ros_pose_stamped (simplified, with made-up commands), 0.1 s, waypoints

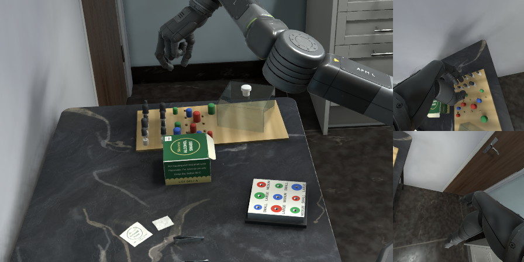R 565 -149 236, 0 0 -100, 100 0 0, 96, tips 15 -12 123, 21 106 124, 4 106 125, -13 107 122, -28 104 102. L 738 235 156, 3 4 -100, -67 -74 -4, 20, tips 15 -29 124, 24 -64 125, 6 -65 125, -10 -41 66, -21 -39 60. Camera 63 1330 796, 42 -73 -55, -88 -47 -5
right_pose: {position: {x: 0.5648, y: -0.1489, z: 0.2361}, orientation: {x: -0.707, y: -0.707, z: 0.001, w: 0.001}}
right_gripper: {position: 0.0960}
right_thumb: {thumb_x: 0.0149, thumb_y: -0.0120, thumb_z: 0.1231}
right_index: {index_x: 0.0211, index_y: 0.1056, index_z: 0.1242}
right_middle: {middle_x: 0.0040, middle_y: 0.1063, middle_z: 0.1253}
right_ring: {ring_x: -0.0125, ring_y: 0.1067, ring_z: 0.1216}
right_little: {little_x: -0.0281, little_y: 0.1043, little_z: 0.1022}
left_pose: {position: {x: 0.7382, y: 0.2350, z: 0.1562}, orientation: {x: -0.932, y: 0.361, z: -0.006, w: 0.021}}
left_gripper: {position: 0.0204}
left_thumb: {thumb_x: 0.0152, thumb_y: -0.0290, thumb_z: 0.1243}
left_index: {index_x: 0.0238, index_y: -0.0642, index_z: 0.1249}
left_middle: {middle_x: 0.0060, middle_y: -0.0647, middle_z: 0.1250}
left_ring: {ring_x: -0.0097, ring_y: -0.0405, ring_z: 0.0659}
left_little: {little_x: -0.0208, little_y: -0.0388, little_z: 0.0597}

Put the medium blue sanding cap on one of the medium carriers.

right_pose: {position: {x: 0.5647, y: -0.1484, z: 0.2362}, orientation: {x: -0.707, y: -0.707, z: 0.001, w: 0.001}}
left_pose: {position: {x: 0.7203, y: 0.2279, z: 0.1118}, orientation: {x: -0.932, y: 0.361, z: -0.006, w: 0.021}}
left_gripper: {position: 0.0197}
left_thumb: {thumb_x: 0.0151, thumb_y: -0.0283, thumb_z: 0.1240}
left_index: {index_x: 0.0238, index_y: -0.0642, index_z: 0.1257}
left_middle: {middle_x: 0.0058, middle_y: -0.0640, middle_z: 0.1249}
left_ring: {ring_x: -0.0097, ring_y: -0.0406, ring_z: 0.0658}
left_little: {little_x: -0.0214, little_y: -0.0388, little_z: 0.0598}
